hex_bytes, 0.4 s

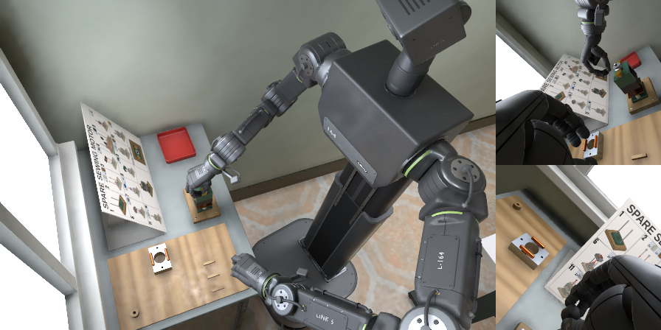R -71 1028 574, 0 100 1, -94 0 -35, 9, tips 12 28 104, 20 50 105, 5 49 105, -8 34 48, -18 34 44. L 64 964 317, -21 96 21, 69 29 -66, 19, tips 12 -24 104, 20 -55 105, 5 -55 105, -8 -34 56, -18 -33 50. Base. Camera 1220, 6 83 55, 100 -8 0

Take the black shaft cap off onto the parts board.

A9F851B0E800800800FFF8008008008008008008008008008008008007F88187EC7FD804800800800800C2D800800800800800800800800800800800800800800800800800800
